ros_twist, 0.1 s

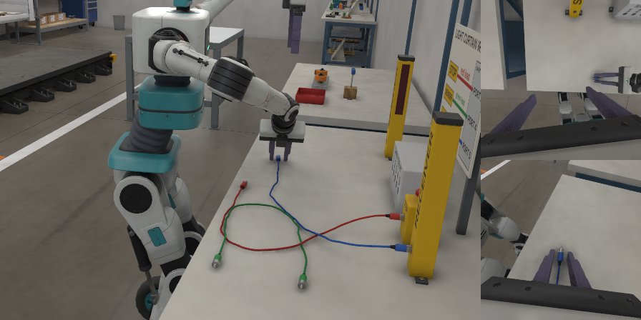R 384 -97 18, 3 64 -77, 100 -4 0, 32. L 423 122 326, 0 0 -100, 0 -100 0, 128. Base. Camera 239 -1685 573, 1 94 -34, 100 0 5

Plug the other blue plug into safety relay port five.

right_twist: {linear: {x: 0.000, y: 0.000, z: 0.000}, angular: {x: 0.00, y: 0.00, z: 0.00}}
right_gripper: {position: 0.000}
left_twist: {linear: {x: 0.000, y: 0.000, z: 0.000}, angular: {x: 0.00, y: 0.00, z: 0.00}}
left_gripper: {position: 0.128}
cmd_vel: {linear: {x: 0.000, y: 0.000}, angular: {z: 0.00}}
